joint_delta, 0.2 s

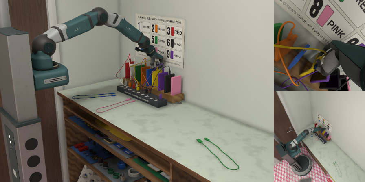R joints -2 64 61 14 4, 816 48 166, 6 4 -100, 100 -1 6, 1, tips 18 35 106, 19 57 108, 7 45 63. Torso joints 741. Base. Camera -549 -1573 732, 56 76 -32, 80 -60 -1

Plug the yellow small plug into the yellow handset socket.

R500508494501500499t502517491i502485491m500500501 B500500500
